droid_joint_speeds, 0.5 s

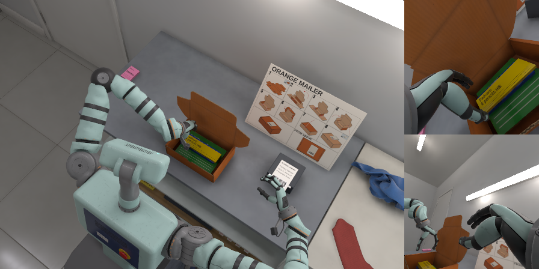R joints 65 110 -85 113 25 81 50, 425 -305 1023, 9 96 -26, 60 15 79, 30, tips 13 18 105, 18 61 105, 4 61 105. L joints 124 53 -100 126 91 -85 131, 475 57 932, 0 0 -100, -100 0 0, 64, tips 12 -1 104, 18 -78 105, 4 -78 105. Torso joints 166. Base. Camera -121 -403 2300, 40 27 -87, 57 -82 1

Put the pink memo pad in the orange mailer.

[0.00, 0.00, 0.00, -0.01, -0.01, 0.02, 0.00, 0.63, 0.000, 0.000, 0.000, 0.000, 0.000, 0.000, 0.000, 0.000, 0.000, -0.17, 0.76, -0.05, 0.25, -0.21, 0.18, -0.59, 0.00, 0.001, 0.026, -0.008, 0.000, -0.027, -0.008, 0.000, -0.028, -0.006, 0.000, 0.000, 0.000, 0.000]
